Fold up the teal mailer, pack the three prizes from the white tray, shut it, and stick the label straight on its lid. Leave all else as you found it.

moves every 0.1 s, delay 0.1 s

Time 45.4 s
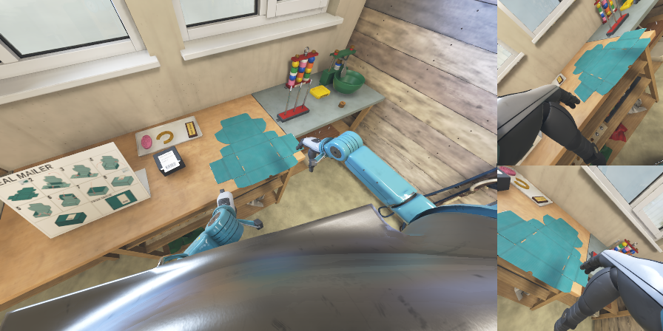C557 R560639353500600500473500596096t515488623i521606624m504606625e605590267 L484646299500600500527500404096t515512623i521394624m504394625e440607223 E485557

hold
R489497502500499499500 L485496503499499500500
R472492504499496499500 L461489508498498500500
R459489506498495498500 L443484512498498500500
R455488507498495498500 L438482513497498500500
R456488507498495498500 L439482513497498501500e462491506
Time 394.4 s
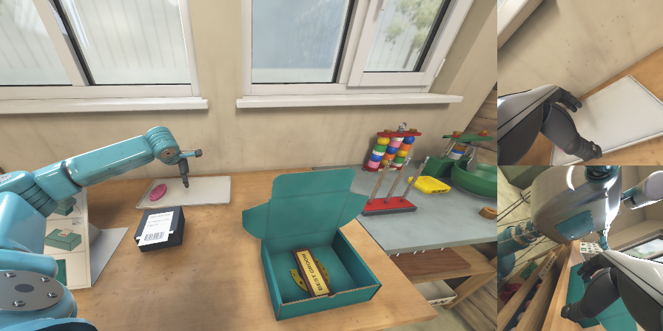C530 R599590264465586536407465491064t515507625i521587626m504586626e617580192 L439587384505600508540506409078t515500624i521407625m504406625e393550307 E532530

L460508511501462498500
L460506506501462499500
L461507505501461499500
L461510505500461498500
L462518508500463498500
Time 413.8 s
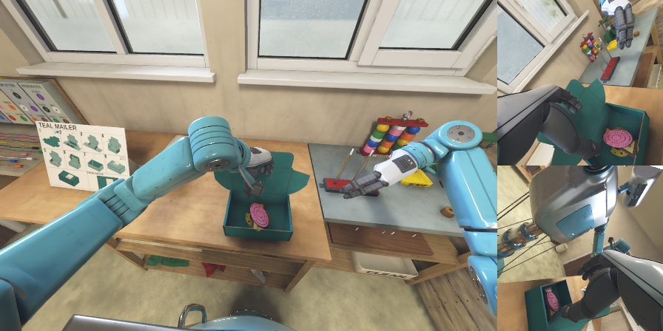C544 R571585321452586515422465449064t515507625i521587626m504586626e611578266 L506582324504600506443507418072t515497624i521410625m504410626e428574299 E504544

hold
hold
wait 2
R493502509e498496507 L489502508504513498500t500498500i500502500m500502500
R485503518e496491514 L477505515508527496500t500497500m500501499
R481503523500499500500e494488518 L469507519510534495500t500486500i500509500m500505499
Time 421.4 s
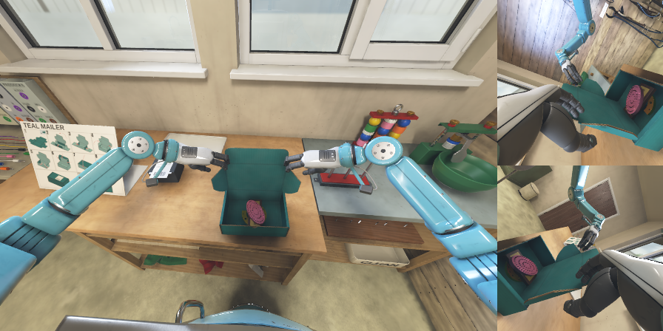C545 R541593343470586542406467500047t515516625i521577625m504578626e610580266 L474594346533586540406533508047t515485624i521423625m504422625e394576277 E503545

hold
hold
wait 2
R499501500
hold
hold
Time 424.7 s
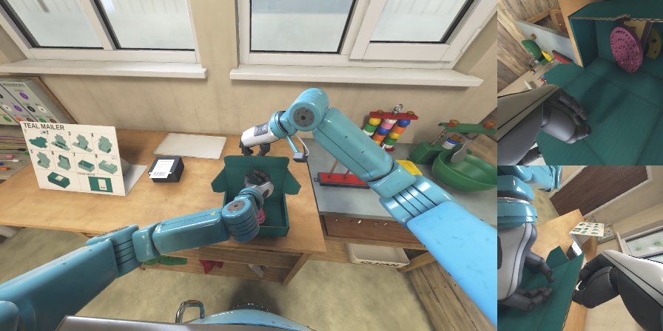C545 R506582346501594535401495516010t514534624i521560625m504559626e583566294 L504601343467518593409469474009t515466624i521440625m504442624e430594281 E503545

R499513465 L499504490507499500500m500496503
R498516471t501500500 L499503494505499500500m500494503
R499516480i501498500 Lm499493504
R499516488 L499499502501500500500m499492504
R499515492i501498500 L499499503m499492504
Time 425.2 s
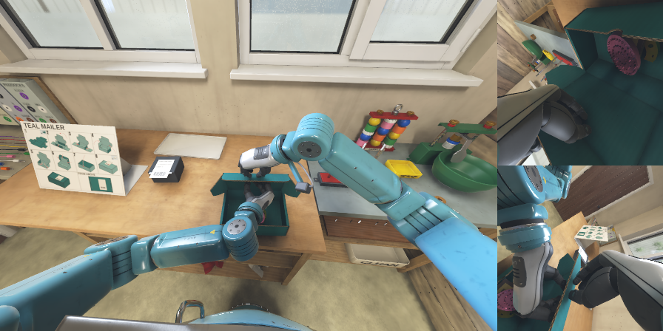C545 R506588332501594535402495517011t515534625i521560626m504559626e588573288 L504603338467510594409471471008t515466624i521440625m504444624e429597277 E503545

R500514494 L499503497501501500500m499491504
R500512497 L499509486500502500500
R501512499 L495515474500508500500e479502489
R501513500 L489519467500516500500m501502499
R500515501i500499499 L479519469500523500500m501505497
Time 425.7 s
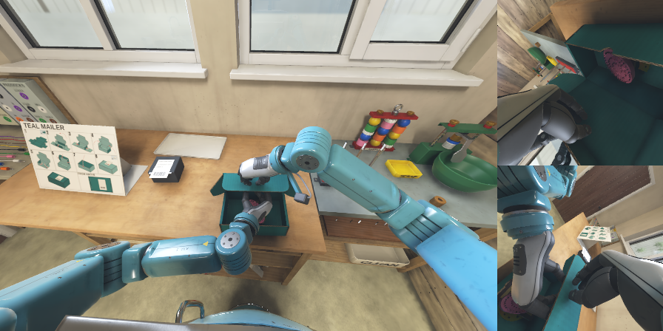C545 R505593330500594534401495516010t515534624i521559626m504559626e589576286 L503607331475509596407471478013t515466624i521440625m503435628e424598274 E503545

R500517503 L468516474500527499500
R501519505 L470510483500522500500
R501518507i500501500 L483505492500512500500m500501500
R502518510
R503518513m500503502
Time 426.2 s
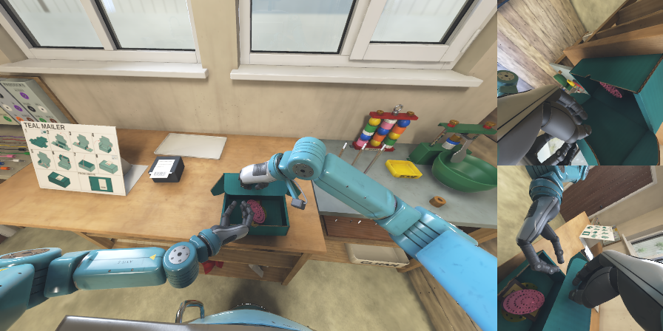C545 R505600331501594535401495516008t515534624i521559625m504557624e590579284 L493613321508510599405472510010t515466624i521440625m504440625e397587267 E503545

R502516513m500504502
R501512512m500504502
R500508509m500505502
hold
L500500500
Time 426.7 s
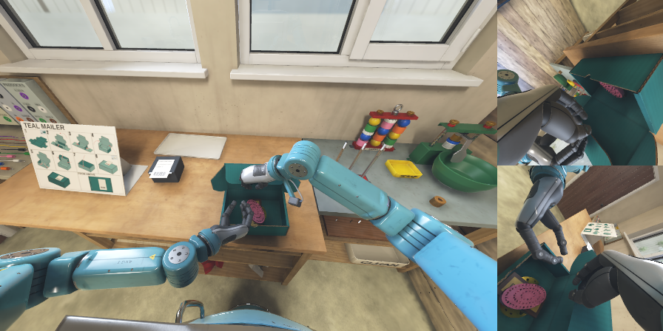C545 R505606336501594534401495516010t515534624i521559625m504559624e588580283 L493613321508510599405472510010t515466624i521440625m504440626e397587267 E503545

Rm500504503
hold
R501498502t500497500i500503500m500507502 L499500500498500499500t500503500i500497500m500497500
R501482502t500491500i500509501m501513501 L492498502488498493500t500509500i500491500m500491500
R503464501t500486500i500514501m501520500 L484495503477495485500t500514500i500486500m500486500
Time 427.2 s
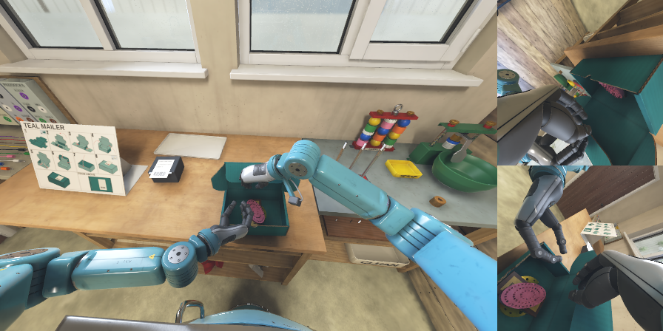C545 R506605336501594534401495516013t515533624i521560625m504562626e588580283 L492613321508512599404474511013t515467624i521439625m504439625e396587267 E503545

R510456501t500483500i500517500m501520499 L479494504471494481500t500518500i500483500m500484500
R520459502499501500500t500484500i500516500m500523497 L479495504470494481500t500516500i500485500m500485500
R530466503497502503500t500489500i500512500m499513498 L479494504471494481500i500490500
R537474505493504507500i500508500m499501500 L479495504471494481500
R538487508489507513500i500503500m499494501 L479496505470494481500
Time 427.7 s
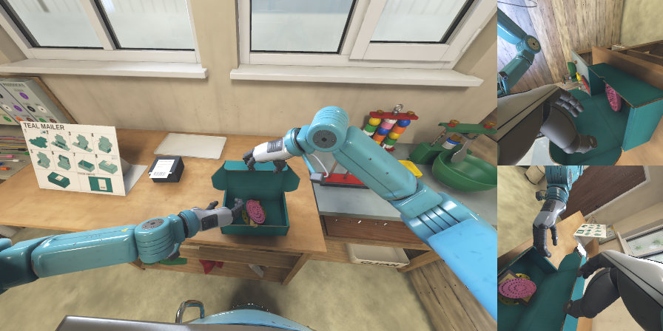C545 R515585337499595532402493518059t515512625i521583626m505590624e593571287 L482612322510557582401511504054t515488624i521418625m504418626e386576266 E503545

R536499511485509517500i500500499 L478497506470495481500
R534506512483511519500i500498500m500497500 L478496507470495481500
R532508511484511519500 L478497507471494482500
R525507508487508515500m500499500 L482497507477495486500
R518506506491506510500 L487498506484497490500
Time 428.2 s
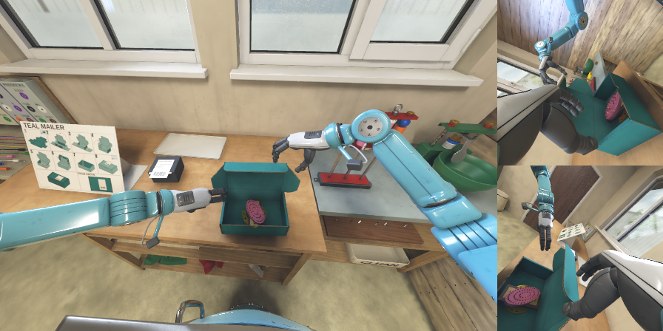C545 R532585341472596508413471539058t515511625i521583626m504584625e604574278 L471611324528585545410540480056t515489624i521417625m504417626e377559265 E503545

R514504505493505508500 L491499506487498492500
R514504505493505508500 L491499506487497492500
R515505505492505509500 L490498508486497491500
R518506506491506510500 L486498512484496490500e512460524
R520506506490506512500 L482497515482496489500e513469520
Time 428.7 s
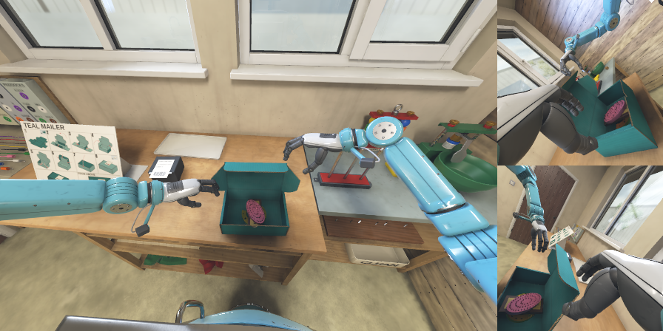C545 R540587344457590498422464552057t515511625i521583626m504583625e606576274 L467610327541588525420548465056t515489624i521417625m504417626e377541274 E503545

R522507507488507513500 L481498516479496488500e512480516
R526509508486509515500 L479497520475496485500e513488516
R530512509485510518500 L477497524472495483500e514499517
R531519509484510518500 L477497527470494481500e514511517
R526527508486509516500 L483497531472494482500e515521517
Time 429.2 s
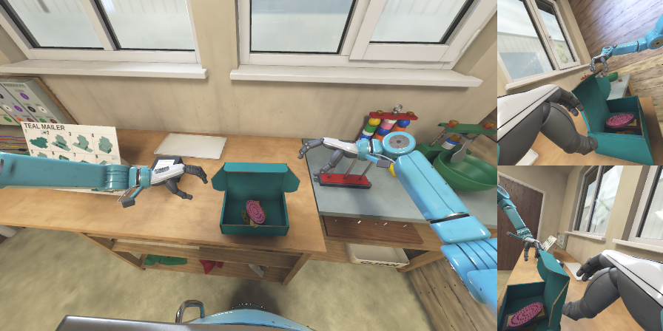C545 R552592348433573486442460571057t515511625i521583626m504583625e607580270 L456608337563578494436547439056t515489624i521417625m504417626e384532283 E503545

R515537505492505509500 L499498541480496487500e522527521
R502539502497502503500 L515499543488498493500e527527522
R486525501 L526500527e519519514
R478508501 L526500509e506512503
R484500500 L515500500
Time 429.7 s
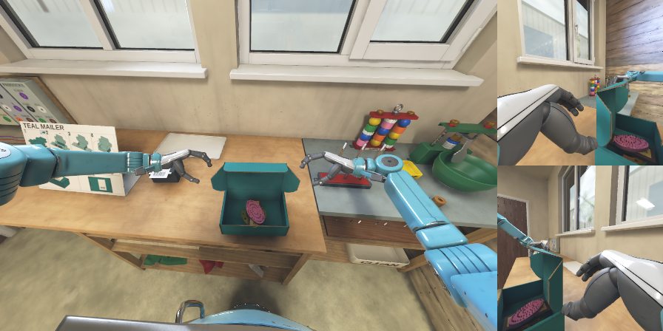C545 R554606349424562484452462579057t515511625i521583626m504583625e602585269 L461606352575563478446538425056t515489624i521417625m504417626e395544293 E503545

L504499500
L501500500500499500500
hold
hold
hold
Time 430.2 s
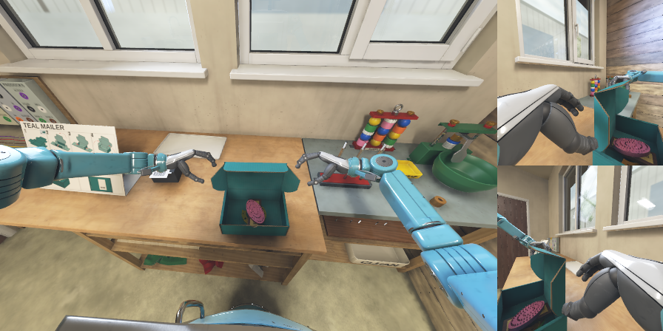C545 R551606349424563484452462579057t515511625i521583626m504583625e601586269 L464606352575563479447538424056t515489624i521417625m504417626e395545293 E503545

hold
R481500503 L519500501e504504502
R463500505 L536499502e510508507
R461499502504500500500 L537499500504500500500
R472498498509500500500 L527498496509500499500
R481497495514500500500 L520496493514500499500
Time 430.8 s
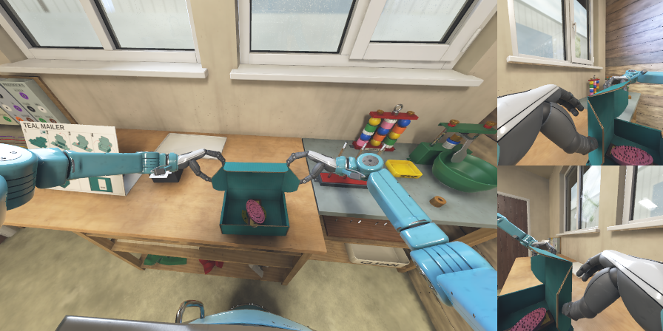C545 R540606350424563485452460578057t515511625i521583626m504583625e597588270 L474606352575563480447539425056t515489624i521417625m504417626e397547294 E503545

R485496494518500500500 L515496492518499499500
R488497493519500500500 L511497492519499499500
R489497493518500500500 L509497493518500499500t501499500
R493498496511500500500 L506498496512500499500
R497500499504500500500
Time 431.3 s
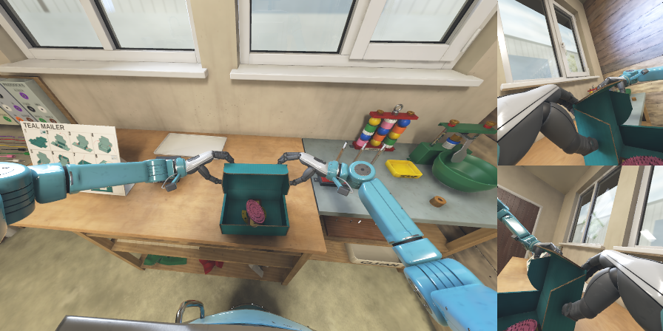C545 R532604348424565504451439563058t515509625i521583626m504583625e594594264 L482604350576565500448560440058t515490624i521417625m504417626e394554290 E503545

Rt500504500i500498500m500499500 Lt500497500
R499500500500500500500t500508500i500496500m500498500 L501500500
hold
R500501500m500498500 Lt500496500i500500501
R500501500t500507500i500496500m500498500
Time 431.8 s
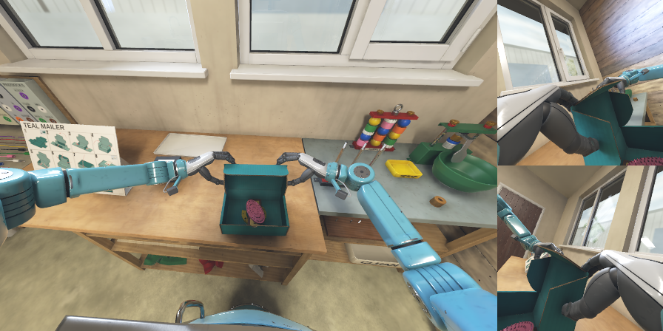C545 R532604348425565507451437561056t515510625i521581626m504582625e594595263 L483604349576565503448563442058t516491624i521417625m504417626e393555289 E503545

Rt500505500i500497500
R499501496504500500500t500503500 L501501497504500500500t500495500
R499502491509500500500t500502500i500498500 L500502492509500500500
R499504486514500500500t500501500m500501500 L500504486513500499500t499495500
R499506484517500500500i500499500 L500505483516500499500i501501499
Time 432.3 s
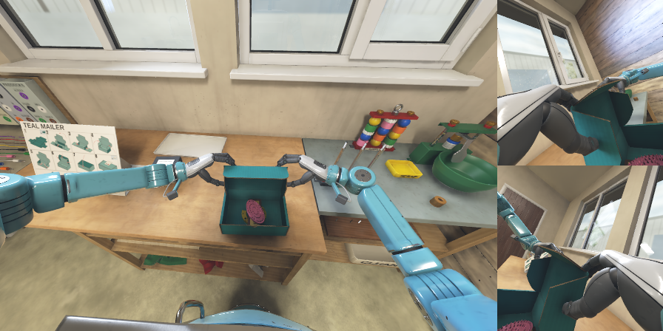C545 R532604346425565513451432555054t515512625i521581626m504580625e594596260 L482605347576565508448568448058t516490624i521417626m504417626e392557287 E503545

R499508482518500499500t499501500 L500508482518500499500
R499511482519499499500 L500510482520500499500t499496500
R498512482520499500500t499500500e490512477 L500512482520500499500
R498514482521500500500 L500513482520500499500i500502500
R498516482521500499500 L500515483521500499500i500503500
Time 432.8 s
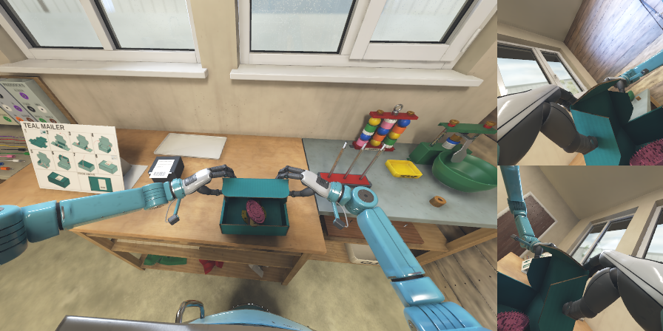C545 R532608337425557533450418529055t515511625i521582626m504581625e590603249 L482609339576557529449582473056t515488624i521415625m504417626e388567278 E503545

R499518483521500499500 L500517484521500499500t499498500e504518489
R499519485521499500500 L500519485521501499500t499499500i500503500
R498520486521499500500 L500520486521501499500i500503500
R498515491515500500500 L501515490515500500500t499500500
R499508496507500500500 L501508496507500500500
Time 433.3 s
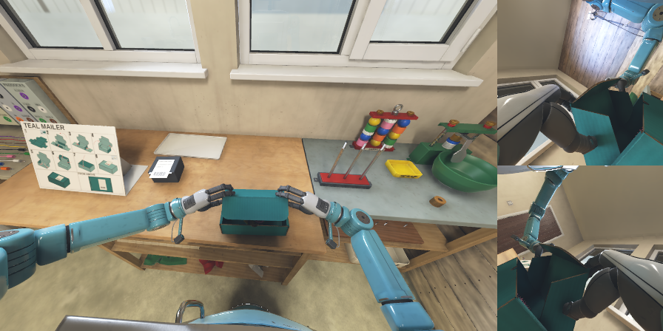C545 R531616330426542552450414498055t514511625i521582626m504581625e582608239 L482617331577542548450586505055t515487624i521417625m504417626e390577272 E503545

Rt501500500 Lt500501500
hold
Li500502501
R500501501 L500501500
R504501500 L496502500t501501501
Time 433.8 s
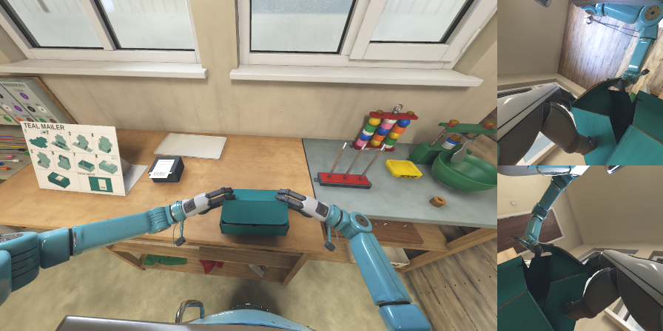C545 R531617329426540553450414495055t514511625i521581626m504581625e581608239 L482618331577541549450586508055t514488624i521418626m504417626e391579271 E503545

R508502499 L492503499
R510503498 L490503499
R513497499499501499500i500501500m500502500 L491502499t501501500
R523480502497503498500i501502500 L494502499t500500499i500501499
R527463504492506496500 L498501499
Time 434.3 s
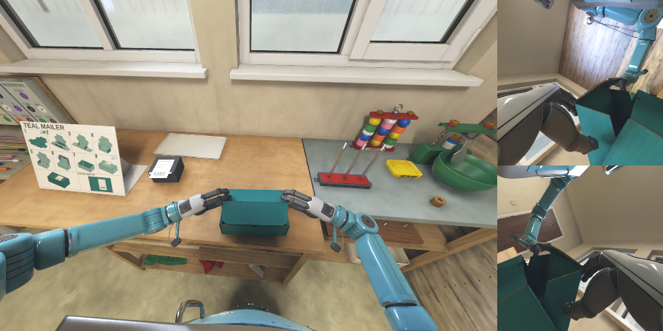C545 R537617329427542554449414497055t515511625i521582626m504581625e583608238 L478618330577541549450586508057t515489625i521417626m504417626e390578270 E503545

R516455503484512491500e541485484 Li500502499
R501456500479516489500e555474486
R493463498481515491500e554469496
R491472498485513493500e545468507
R491476498487511494500e533472514 Li500503500
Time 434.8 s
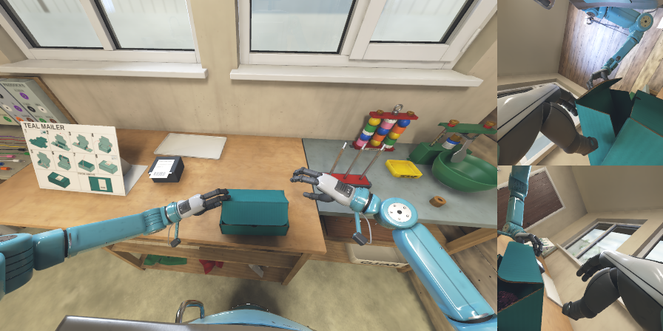C545 R542597330447567552439428532057t515511625i522583626m504582625e605598233 L478619330577541549450586508057t515489624i521417625m504417626e390578270 E503545

R484481496487510495500
R471491493487511494500
R461499491486513493500
R453505490486513493500 Li501502500
R448510488486512493500
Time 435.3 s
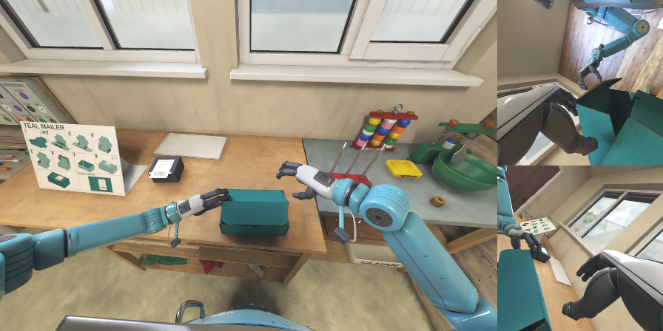C545 R528592326466584542441446560057t515511625i522583626m504583625e604597242 L478618330577541549450586508057t515489624i521417625m504417626e390578270 E503545

R444513486486512493500
R446512486487511493500e440511524
R464507491492507495500e466502519
R487503497497503498500e489498510
hold
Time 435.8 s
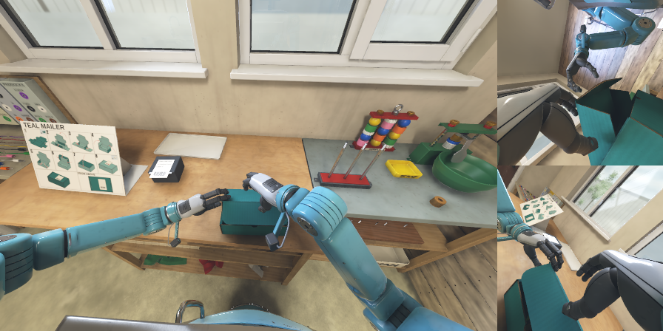C545 R505598319481594529448466578057t515511625i522583626m504583625e575606253 L478618330577541549450586508057t515489624i521417625m504417626e390578270 E503545

Li500503500
hold
R500511498
R500533494
R499542495 Li501503501
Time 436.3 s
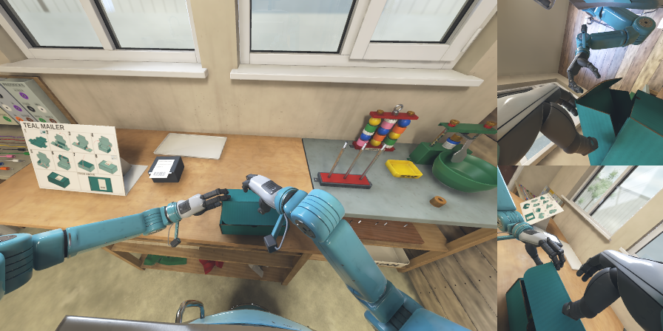C545 R505601319481594529448466578057t515511625i522583626m504583625e575606253 L478618330577541549450586508057t515489624i521417625m504417626e390578269 E503545

R499530504
R500515512500501500500
R501511513i499499500 Li500502500
R501510509
R501508504
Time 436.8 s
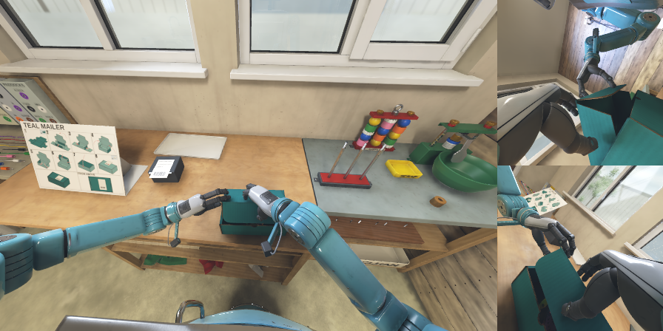C545 R505614322481594529449466579058t516510625i521583626m504583625e577607247 L478618330577541549450586508056t515489624i522418626m504417626e390578270 E503545

R500508502 L495497499i500501499
R500510503t499501499i500499499 L484490498i500499499
R500512503 L475484496
R500512501 L472482496i500498500
R500510501 L472482496
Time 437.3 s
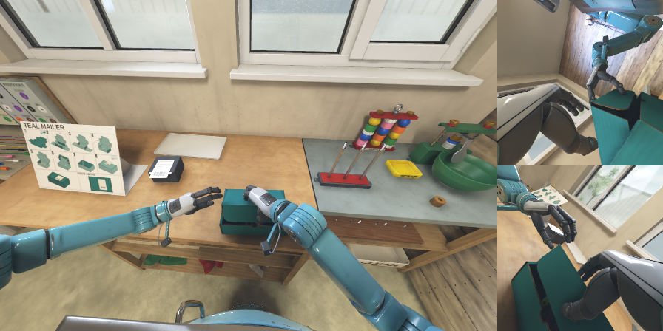C545 R505618323481594529449466579058t516510624i521583625m504583625e577608246 L471614329577541549450586508056t515489624i522418625m504417626e385574267 E503545

R501508502t498502500 L472482496
R501508501 L477485496
R500511497t498503501i501499501 L488492498
R500513494
R500514494i501498501
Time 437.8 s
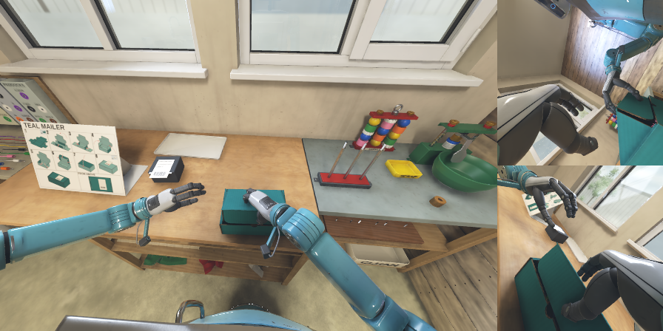C545 R505622322481594529449465579059t516509624i521584625m504583625e578608244 L460607327577541549450586508056t515489624i522418625m504417626e378566262 E503545

R500511495t498504500
hold
Rt498504499
Ri500497500
Ri500496500
R499502500498499499500t499503500
R499500500491499494500
